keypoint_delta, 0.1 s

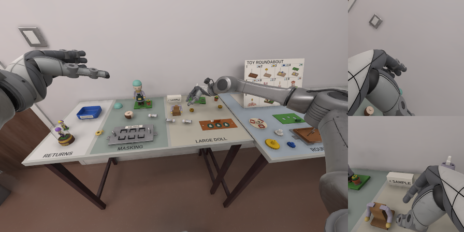R 87 381 613, -63 77 -8, -12 0 99, 14, tips 15 29 134, 17 72 135, 7 47 80, -11 44 71. L -211 87 321, 62 17 77, 76 12 -64, 104, tips 9 10 133, 25 -112 135, 7 -113 135, -11 -113 131. Base. Camera 464, 0 62 78, 100 0 0

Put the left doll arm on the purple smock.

R473513497503503496502502505t500500500i500500500m500500500r500500500 L500500500 B500500500
